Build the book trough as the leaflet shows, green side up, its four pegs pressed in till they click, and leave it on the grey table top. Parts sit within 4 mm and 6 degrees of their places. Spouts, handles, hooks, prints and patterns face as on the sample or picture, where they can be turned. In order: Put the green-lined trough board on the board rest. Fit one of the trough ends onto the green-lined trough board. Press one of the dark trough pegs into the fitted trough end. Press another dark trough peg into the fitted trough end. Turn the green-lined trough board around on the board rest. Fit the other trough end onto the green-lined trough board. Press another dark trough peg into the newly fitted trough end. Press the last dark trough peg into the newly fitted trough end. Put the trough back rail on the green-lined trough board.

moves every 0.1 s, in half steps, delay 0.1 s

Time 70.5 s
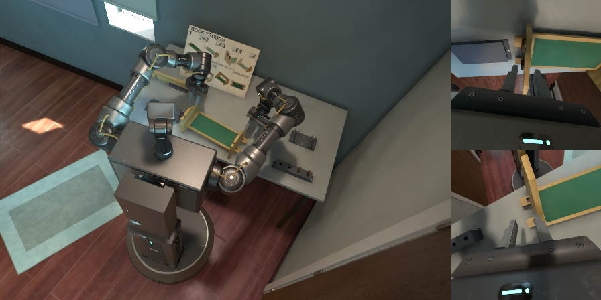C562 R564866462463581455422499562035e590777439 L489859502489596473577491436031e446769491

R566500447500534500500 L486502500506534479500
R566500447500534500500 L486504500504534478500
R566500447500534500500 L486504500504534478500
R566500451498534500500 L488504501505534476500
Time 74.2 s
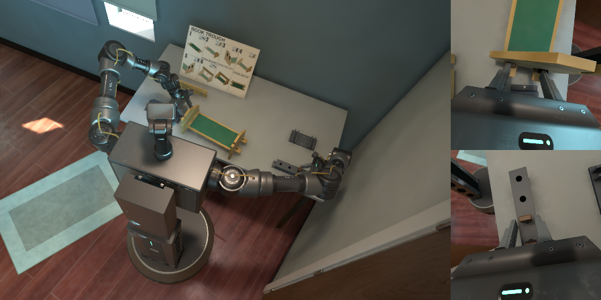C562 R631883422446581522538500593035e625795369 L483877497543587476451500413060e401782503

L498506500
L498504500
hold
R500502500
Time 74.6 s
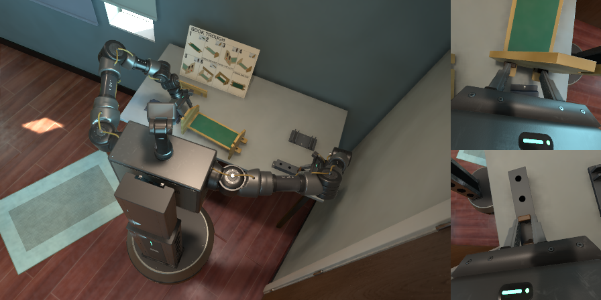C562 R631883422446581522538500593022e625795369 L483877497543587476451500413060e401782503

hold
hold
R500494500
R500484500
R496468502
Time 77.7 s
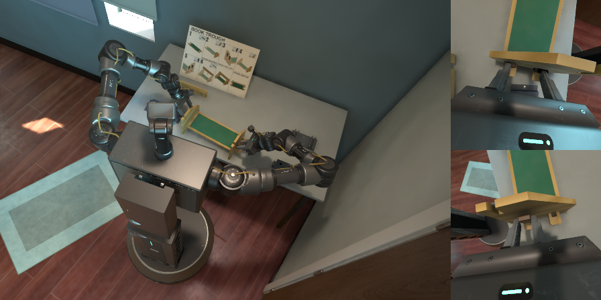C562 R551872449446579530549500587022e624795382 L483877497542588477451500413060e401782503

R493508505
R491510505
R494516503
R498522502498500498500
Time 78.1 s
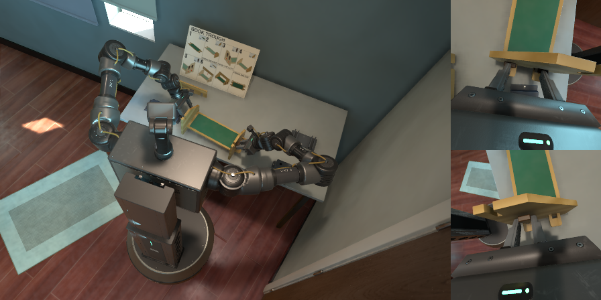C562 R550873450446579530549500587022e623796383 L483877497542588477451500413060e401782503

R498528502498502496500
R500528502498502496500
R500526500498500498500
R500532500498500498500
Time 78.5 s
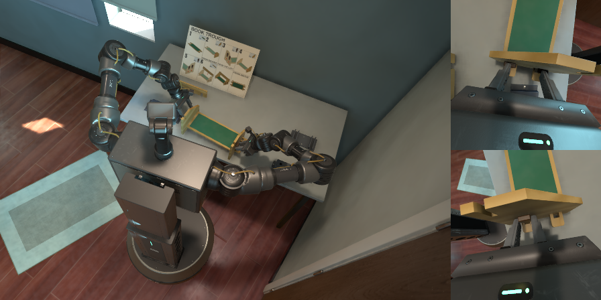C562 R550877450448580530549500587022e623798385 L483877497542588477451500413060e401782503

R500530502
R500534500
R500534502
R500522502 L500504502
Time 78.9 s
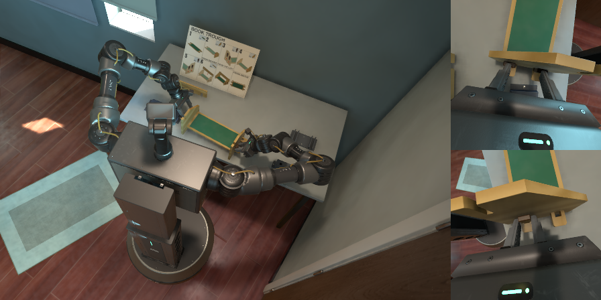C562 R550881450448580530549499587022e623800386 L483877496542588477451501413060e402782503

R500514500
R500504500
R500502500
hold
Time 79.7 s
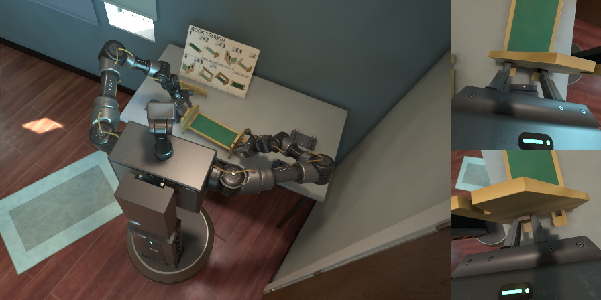C562 R549881450449581529549500587022e623800386 L483877497542588477451500413060e401782503

hold
hold
hold
R506496499 L498500504
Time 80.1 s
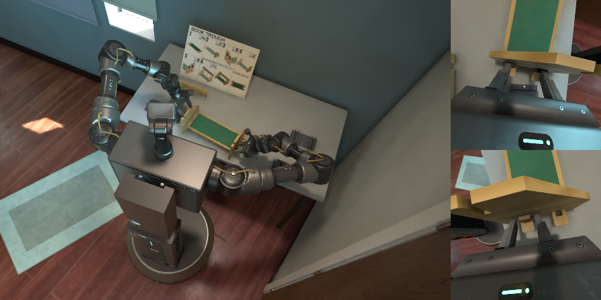C562 R550882450449581529549500587036e623800387 L483877497542588477451500413060e401782503

R513488495 L493494505
R530476487 L489482511
R551468473500498500500 L484470518e480476496
R577470460500496500500 L478468532498498498472e472476495
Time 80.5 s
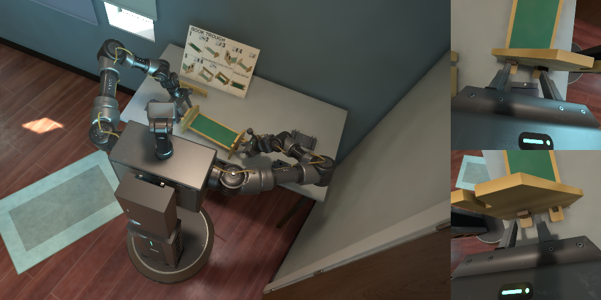C562 R554879448449581529549500587036e623798384 L482875498542588477451500413060e400781503

R596480454498496498500 L475476544498496496500e472486495
R606488453498496498500 L475486558497496494500e466504498
R610494456498494498500 L476494568497496494500e468522500
R612498456498494498500 L478498572497494492500
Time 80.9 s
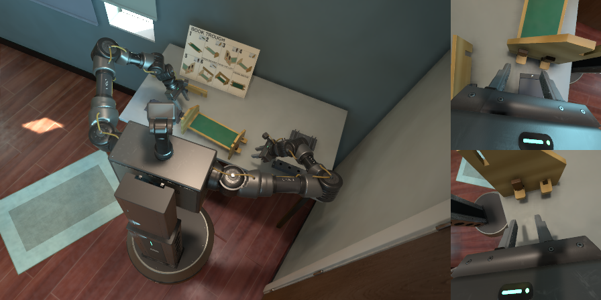C562 R573874439449582527547500588036e625795367 L477870508545586476453500412060e395778502

R614498456498494498500 L480500572497494494500
R616498456498496498500 L484498573497494492500
R615500460498496496500 L486500571499496494500
R617500463498496496500 L486502573499496494500
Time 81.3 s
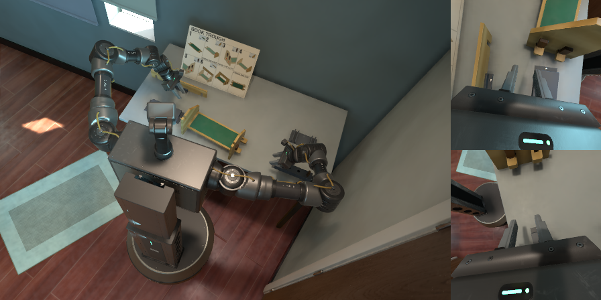C562 R595874431449582525544500590036e624794355 L473870522551583476457501410032e392782502

R617500465498496496500 L488502575497496494500
R616500467498496498500 L490504575497494494500
R616502467498494498500e508488541 L492504574499494494500
R616502469 L494506572499494494500
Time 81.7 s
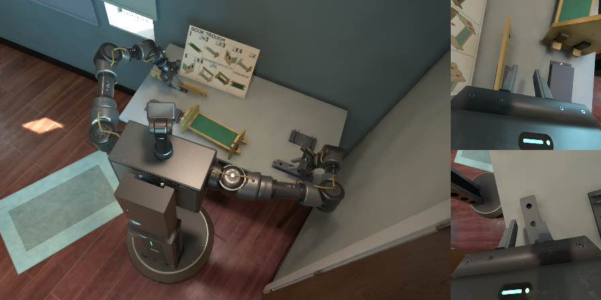C562 R619873424449583523541500591036e624794355 L471870537555580476459501409032e396786503

R614502470498496496500 L494506572499496494500
R593502474 L495504560499496494500
R568502481498496498500 L497504544
R541500491 L497502524
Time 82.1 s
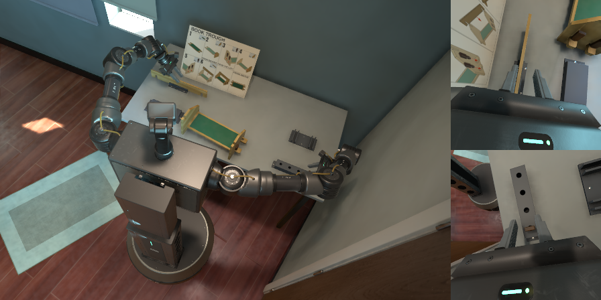C562 R639874418450584522539500592036e625792368 L469871550559577477462501408032e404792504

L499500510
R504502498498500498500
hold
hold
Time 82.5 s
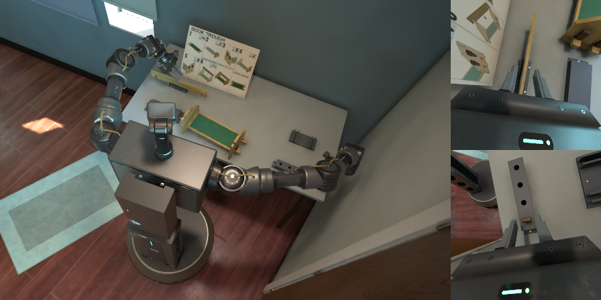C562 R643874417450584521538500592036e624792376 L469871552559577477462502407032e407794504

R500504500 L508510497
R500510500 L517522494498500500500
R498520500 L527536489
R500528500 L534544486
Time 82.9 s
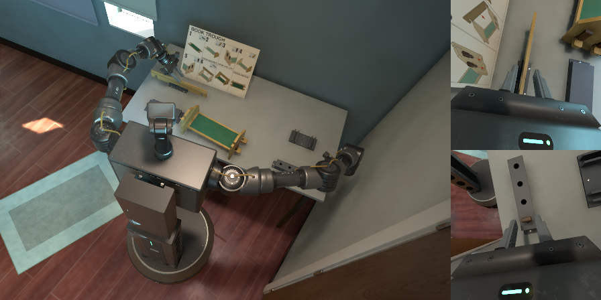C562 R643875417450584521538500592036e624793376 L471874551559577477462501407032e409796504

R500532500 L532542485498498500500
R500530500500498498500 L525534489
R498524500 L515522494
R498516500 L510512497
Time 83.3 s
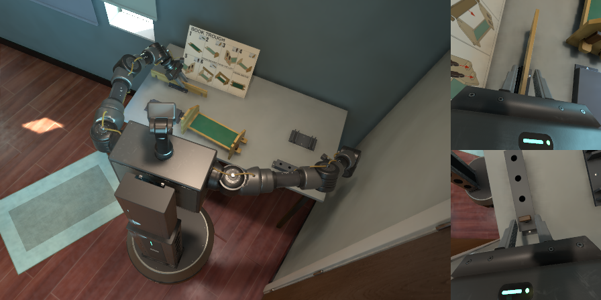C562 R643881417450584520537500593036e624796376 L477882549559577476463500407032e413802503

L504506496
hold
hold
R500500500500500500464 L500498500500500500468
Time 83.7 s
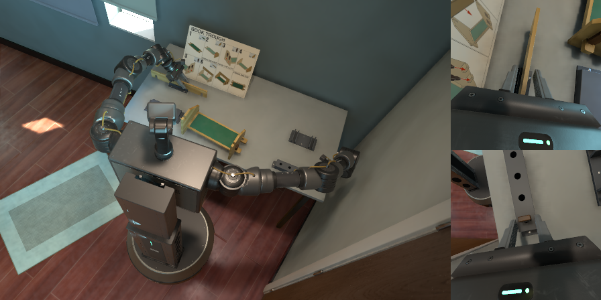C562 R642883417451584520537500593036e624797376 L478883548559577476463500407032e414804503

hold
hold
L500500500
hold
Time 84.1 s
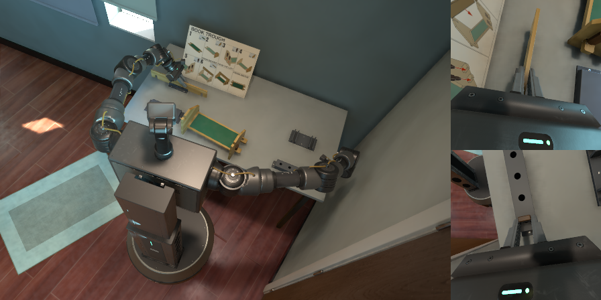C562 R642883417450584520537500593022e624797377 L478883548559577476463500407007e414803503

hold
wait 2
R500492500 L500494500
R498482500 L500484500
R496466502 L499464492
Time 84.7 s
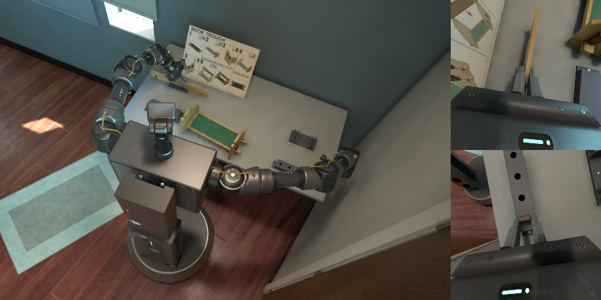C562 R643882418451584520537500593022e624796376 L478883548559577476463500407007e414803503

R489458505 L500446482
R468460517500502500500 L502430462500502500500
R445470528 L504422442500504500500e437424501
R423482542500504502500 L506416428
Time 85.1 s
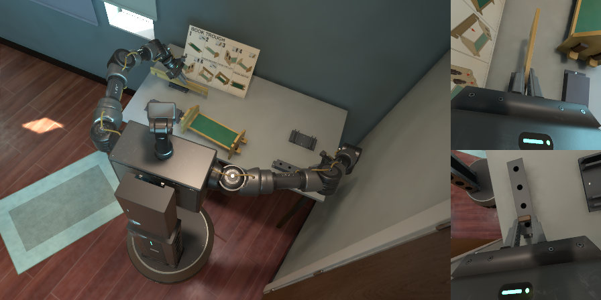C562 R639875420451585521538500592022e625793372 L479872543559577476462500407007e408795504

R410492550 L509416422500504500500
R403496558502504502500 L513422419498504500500
R403496558502504502500e500498484 L515432417498506500500
R401496557502506502500 L522440412
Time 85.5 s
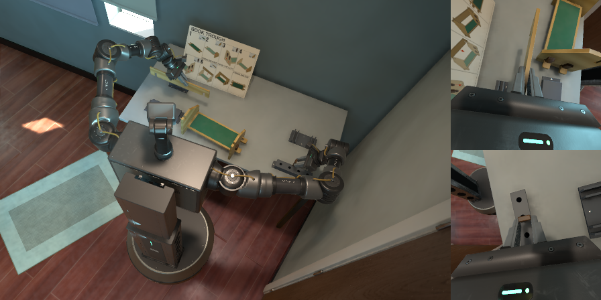C562 R621873430451584522540500592022e625793364 L481856528559577475460500408007e395781502

R401496555 L524448408500504500500
R401498555502504502500 L531458405500504500500
R403496556502504502500 L535466403498506500500e500478496
R403498556502504502500 L539478400498506500500e512480497
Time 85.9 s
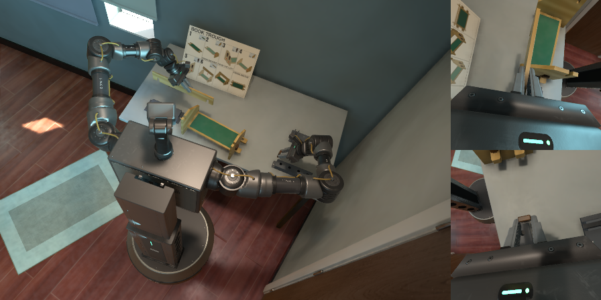C562 R601872440451584524543500590022e625793365 L487846510558577474458501409007e390775500

R401498557502504502500 L544482396
R401498555500504502500e496500556 L546486396500504500500
R403496556500504502500e495498564 L546488396500504500500
R407498554502504502500e493502564 L546490394498506500500
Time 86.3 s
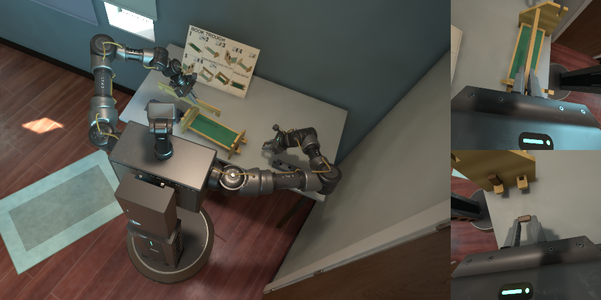C562 R581872452451583525546500589022e625794373 L496843489557577472455500411007e394772500

R414500551502504502500e491506563 L546490396
R425500544 L546488398500504500500
R434504537500502502500 L543490402500504500500
R453502525 L532490425500504500500
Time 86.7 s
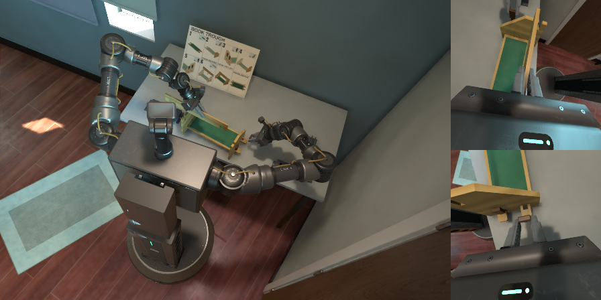C562 R565872461451583526547500588022e623795387 L505841469556577470453500412007e404770501

R472502515502502500500 L519494454
R487500507 L508496479
hold
hold
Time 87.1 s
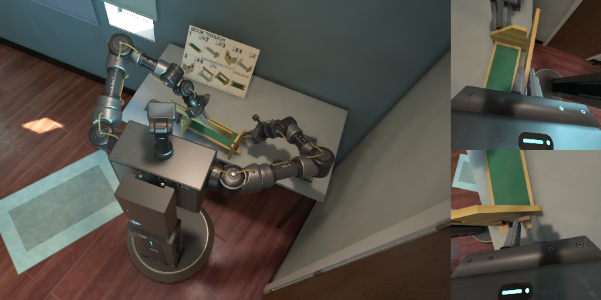C562 R559872464451582528548500587022e621796392 L509840460556577469452500412007e413769500

R500500500
L500500500
hold
R498502502
R494506503
R491514505498502500500
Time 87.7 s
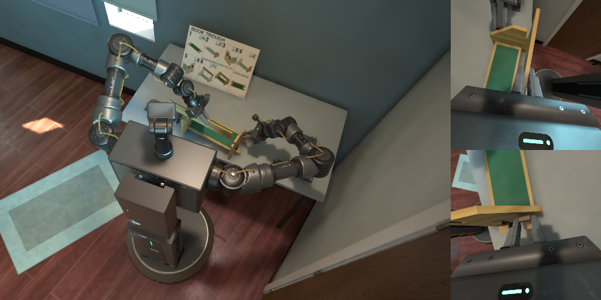C562 R559873464451582528548500588022e621796392 L509840460556577469452500412007e413769500

R493520505498502498500
R496528504498500496500
R498530500498500496500
R500530500498500496500
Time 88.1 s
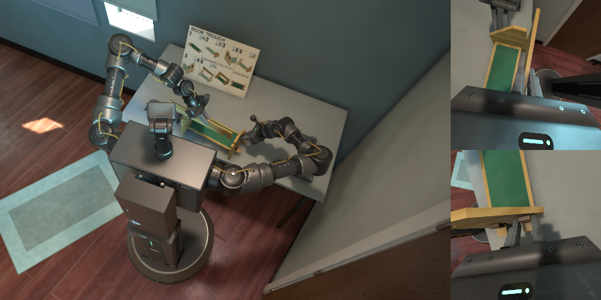C562 R558877465452584527549500587022e621798395 L509840460556577469452500412007e413769500

R500534498
R500536498
R502534498
R502538498
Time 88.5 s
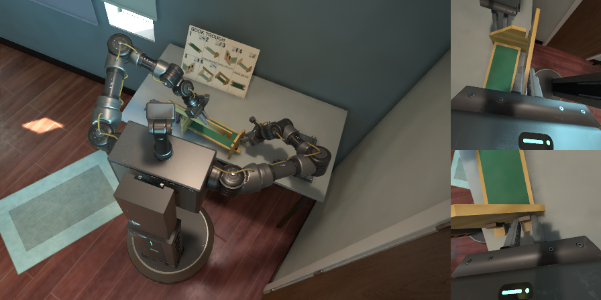C562 R558880465453583528549499587022e620800396 L509840459556577469452500412007e413769500

R502526500
R502508498
R502502498
hold
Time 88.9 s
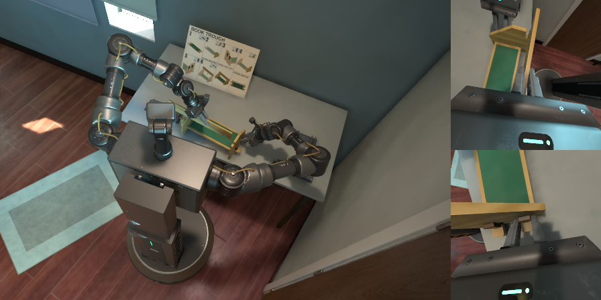C562 R558881465453584527549499587022e620801396 L509840460556577469452500412007e413769500

hold
hold
hold
R502502498498500498514
hold
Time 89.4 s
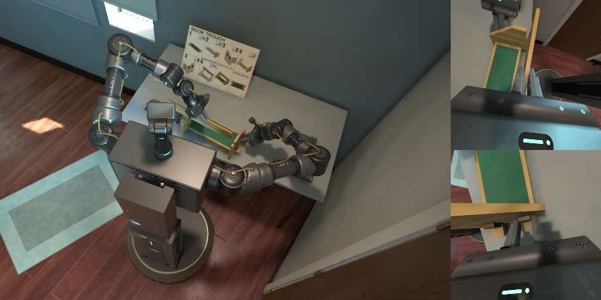C562 R558881465453584527549499587022e620801396 L509840460556577469452500412007e413769500

hold
hold
R500498500
R504490496 L502502498
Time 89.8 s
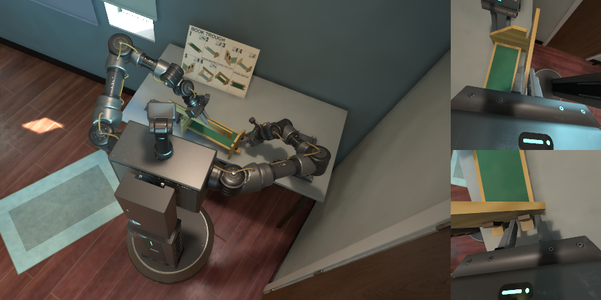C562 R558882465453584526549500587036e620800396 L509840460556577469452500412007e413769500

R511478493e505482491 L506504497
R524456487e509468473 L515506494
R534434480 L519508492
R543418475 L523510489
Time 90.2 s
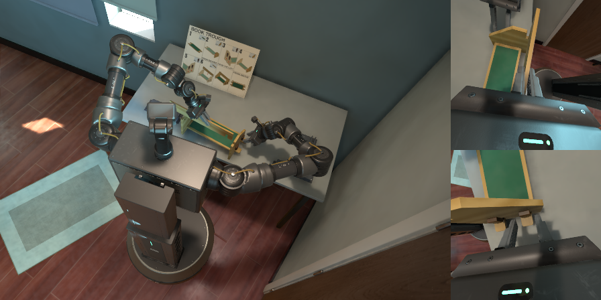C562 R561876463454585526549499587036e621797394 L511841459556577469452500412007e414770500

R547416471 L523512489
R549410471 L525512489
R549410471 L525512491
R547412473 L523512491
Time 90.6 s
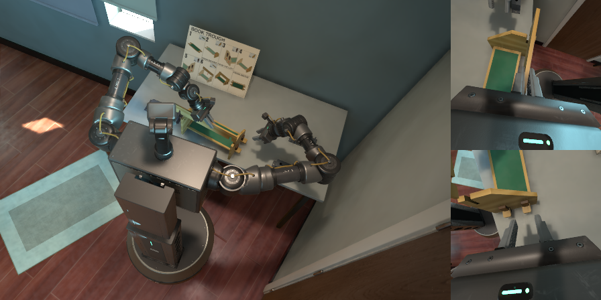C562 R571858458454584527549499587036e624790382 L516843457556577469452500412007e420772500

R543418475 L521510490
R532436479 L517506494e523498494
R522456486 L511504495
R511480493 L504502498
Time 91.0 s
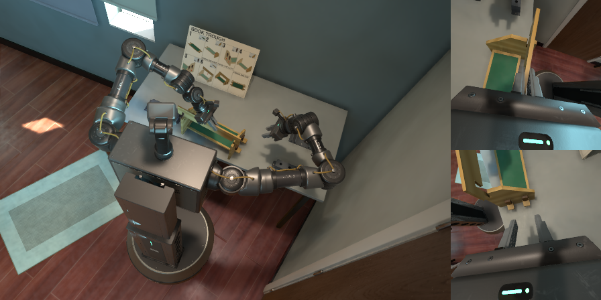C562 R579844453454584527549499587036e624785374 L520845456556577469452500412007e425773500

hold
hold
hold
hold
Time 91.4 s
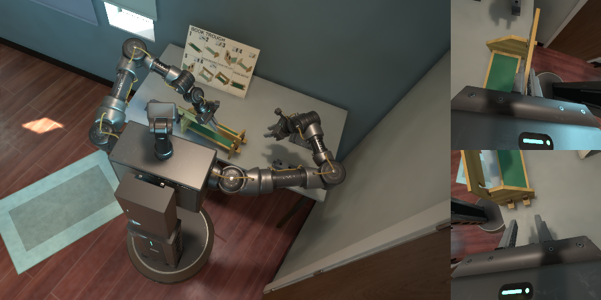C562 R580842452454585526549500587036e624784373 L520846456556577469452500412007e426773499

L500500500
L500504500500502500500
L500512500
L498518500
L498522500
L500524500
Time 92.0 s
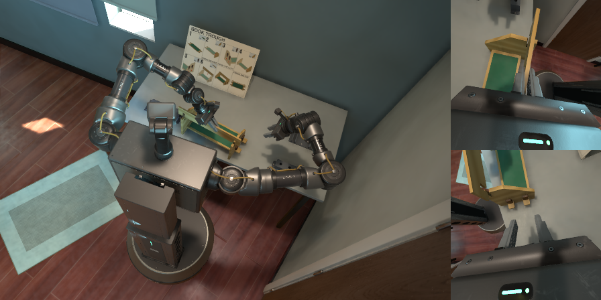C562 R580842452454585526549500587036e624784373 L520848456556577468451500413007e426775500

L500524500
L500526500
L500526500
L500526500
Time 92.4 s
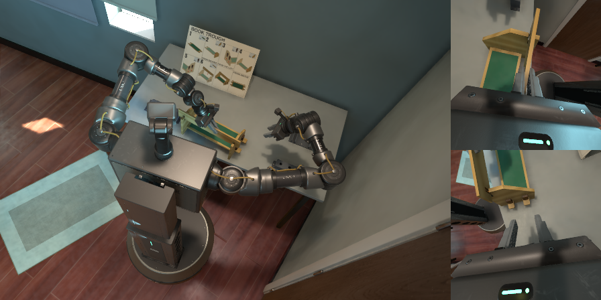C562 R580842452454585526549500587036e624784373 L521853455556577468451500413007e427779500

L498526500
L498528500
L498528500
L500526500
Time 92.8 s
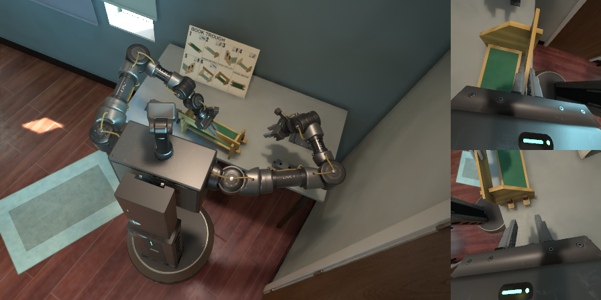C562 R580842452454585526549500587036e624784373 L520858455556577468451500413007e428783501

L500520500e506508499
Re500494498 L500514500
hold
hold
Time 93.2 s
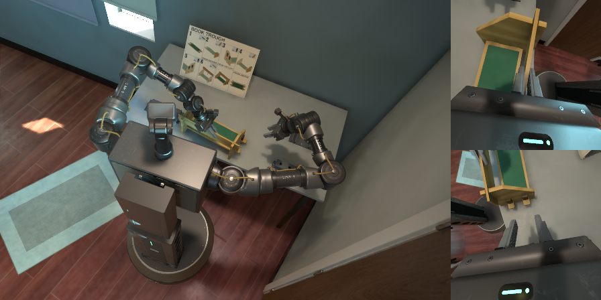C562 R580842452454585526549500587036e624784373 L521862455556577468451500413007e428786501

hold
hold
L500504500500500500533
hold
hold
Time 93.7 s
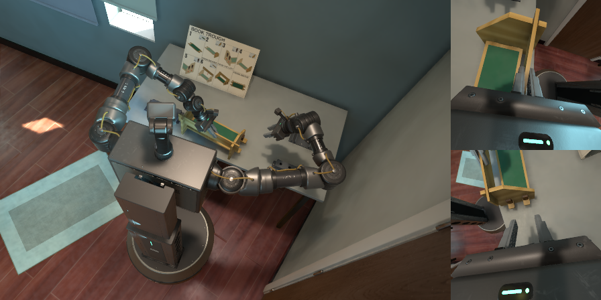C562 R580842452454585526549499587036e624783373 L521862455556577468451500413007e428786501

L500500500
hold
hold
L498498500
